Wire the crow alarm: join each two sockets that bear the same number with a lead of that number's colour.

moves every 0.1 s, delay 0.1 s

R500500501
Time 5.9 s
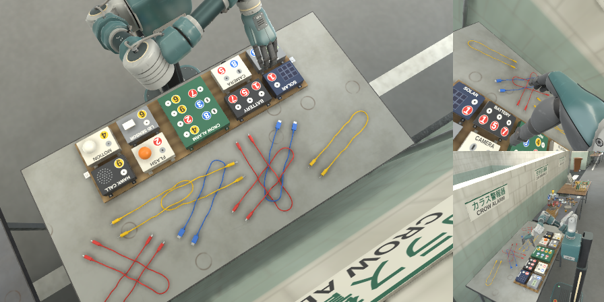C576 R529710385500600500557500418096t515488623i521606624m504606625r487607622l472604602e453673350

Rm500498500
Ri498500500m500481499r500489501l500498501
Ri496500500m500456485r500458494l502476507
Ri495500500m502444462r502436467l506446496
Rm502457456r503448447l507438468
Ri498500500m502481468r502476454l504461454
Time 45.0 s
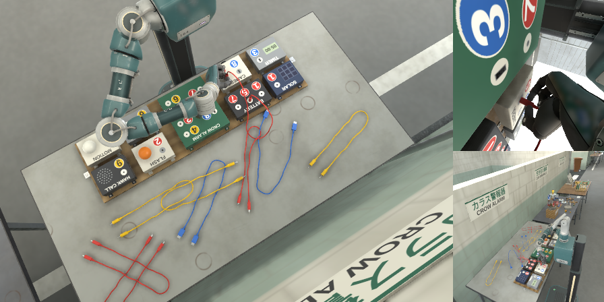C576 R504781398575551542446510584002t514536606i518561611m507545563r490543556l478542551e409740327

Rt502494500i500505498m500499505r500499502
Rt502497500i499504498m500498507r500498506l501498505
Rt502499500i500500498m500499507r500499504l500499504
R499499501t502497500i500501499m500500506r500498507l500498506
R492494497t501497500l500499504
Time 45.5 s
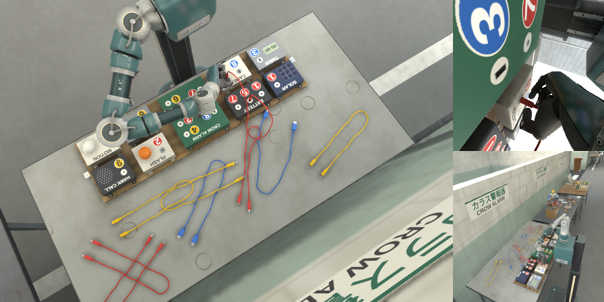C576 R504781398575551542446510584009t516531606i517565608m507543571r490541561l478540555e410740327

R485487493500501500500r500499504l501499504
R487476493499503502500m499500501e480481500
R494466494498507504500r500500501e488475498
R501462491497513507500e490470497
R505461487496519510500e491467497
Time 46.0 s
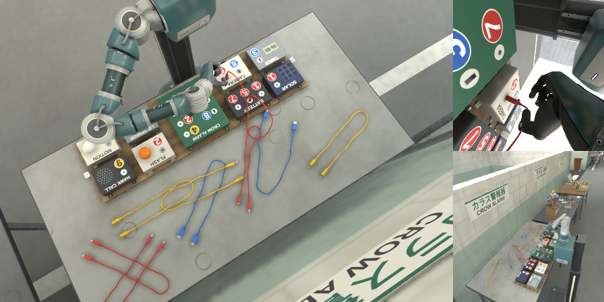C576 R499769394576555535452510587012t517528606i518566608m506544574r490540566l479539560e402732327

R506464480497521511500e493466499
R507468475498522511500e494469501
R508473469499522512500
R508479468499520511500
R505489480500513507500
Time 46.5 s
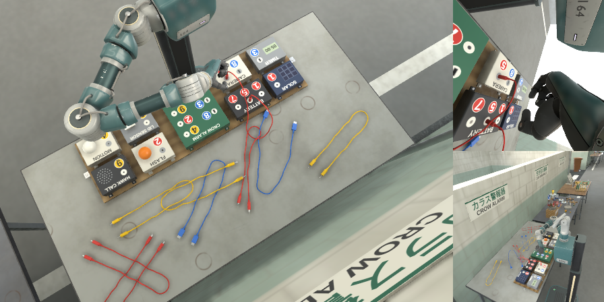C576 R502753379570571504487508599012t517528606i518566608m506544574r490540566l479539560e399715326

R503496494500505503500
hold
R500500502
B501501500
B507507500
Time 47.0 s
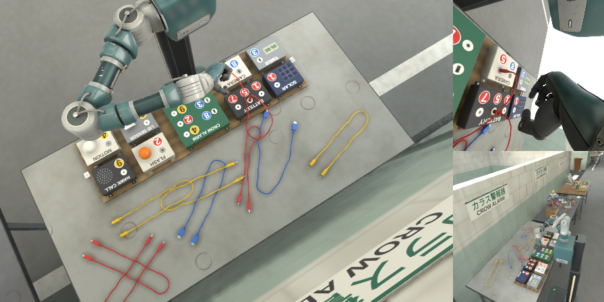C576 R503751376567575498494508600012t517528606i518566608m506544574r490540566l479539560e399712326

B518517500
B529527500
B535532500
B534532500
B527525500
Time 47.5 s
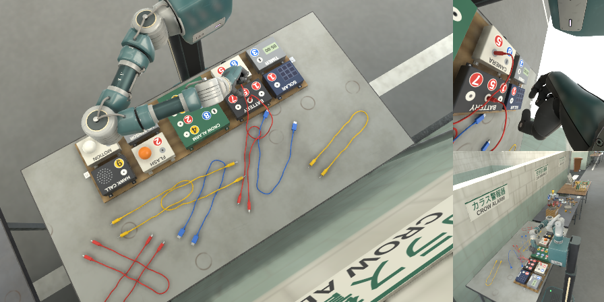C576 R520752372566575498494508600012t517528606i518566608m506544574r490540566l479539560e414712323

B514513500
hold
hold
hold
hold
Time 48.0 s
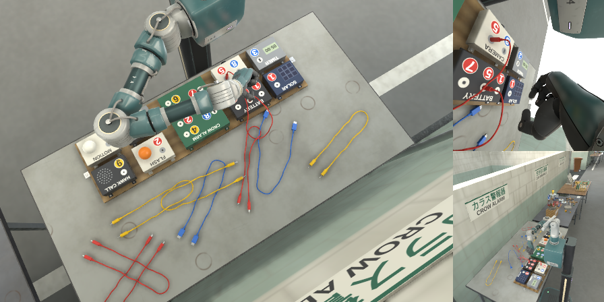C576 R526751371567574498494508600012t517528606i518566608m506544574r490540566l479539560e422712321

hold
hold
hold
hold
R504496482501510506500
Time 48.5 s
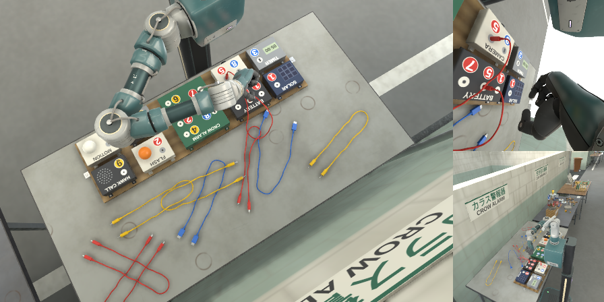C576 R527751370567575498494508600012t517528606i518566608m506544574r490540566l479539560e423712321

R509494463502520511500
R512497454503524513500
R511503454503525514500
R510509455505525513500
R510515457506525512500
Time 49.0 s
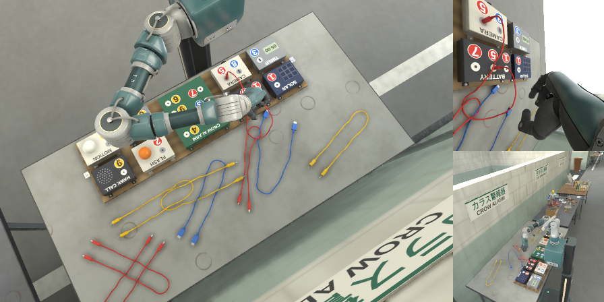C576 R531752349545587481529505595012t517528606i518566608m506544574r490540566l479539560e425708320

R509521459507524512500
R508526462508524511500e512498497
R507532466509524510500e511502497
R506536470509525509500e513509496
R505541477510524509500e512514496
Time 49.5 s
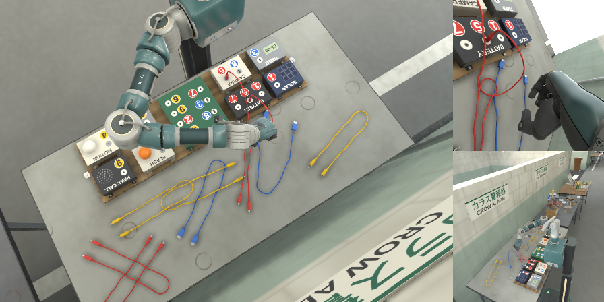C576 R535766328517597482567502574012t517528606i518566608m506544574r490540566l479539560e431708319

R504544482511524508500e511513497
R502543488510522506500
R501537493509519504500
R500530499506513502500
R500521500503507501500
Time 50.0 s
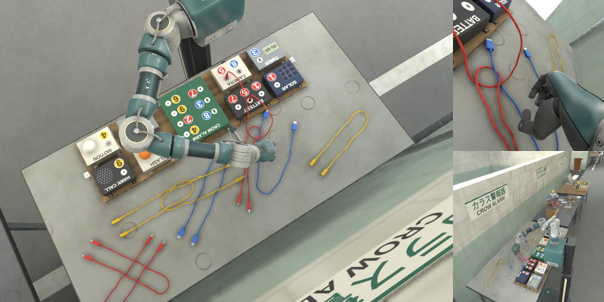C576 R535788320500600498591501542012t517528606i518566608m506544574r490540566l479539560e437715317

R500511501
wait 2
R501499502500500500500
hold
R501502501
R501504501
